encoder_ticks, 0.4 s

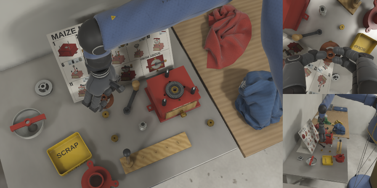R joints 99 26 -112 106 -67 6 56, 706 -37 139, -5 8 -100, -39 91 9, 15, tips 0 -20 157, 15 17 160, -15 17 160. Torso joints 766. Base. Camera 249 66 1213, 35 -19 -92, -50 -86 -1
3173,2338,778,3252,1284,2118,2687,15,0,-20,157,15,17,160,-15,17,160,766,0,0,2048

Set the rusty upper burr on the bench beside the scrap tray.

3126,2240,799,3151,1286,2103,2806,0,0,-15,155,15,12,157,-15,13,157,765,0,0,2048
